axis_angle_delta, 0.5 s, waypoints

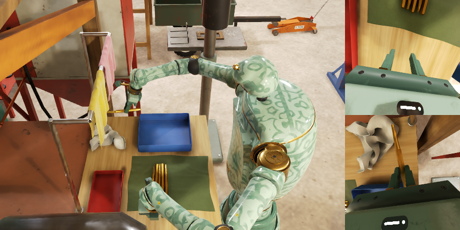R 629 -351 97, 37 5 -93, 14 -99 0, 14. L 463 248 79, -1 -26 -97, -100 0 1, 40. Base. Camera 403 972 1235, -1 -75 -66, -100 1 0

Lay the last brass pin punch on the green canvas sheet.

right position: -9.5 16.2 0.7; rotation: 0.01 0.01 1.00 33.8; gripper: 0.8
left position: 0.0 0.0 0.0
base: 0.0 0.0 0.0
